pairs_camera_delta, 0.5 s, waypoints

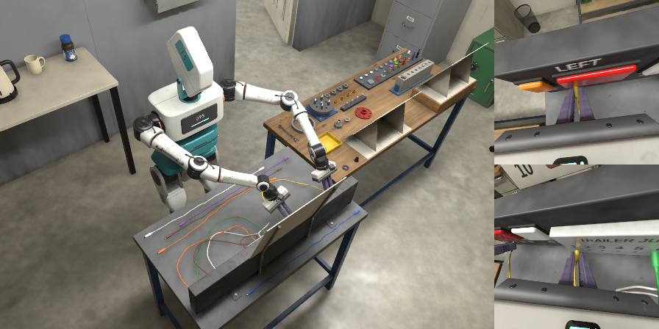R 211 256 2032, 55 67 51, -73 68 -11, 10. L 422 155 2134, 32 85 42, -78 49 -40, 10. Base. Camera 1716, 4 -67 -74

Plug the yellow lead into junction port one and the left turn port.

R: position x=+7 y=+7 z=-6 rotation rx=-0.5 ry=+0.6 rz=-0.1 grip=-10 | L: position x=+8 y=+7 z=-6 rotation rx=-0.7 ry=+0.4 rz=-0.4 grip=-10 | base forward=+0 left=+0 turn_left=+0.0
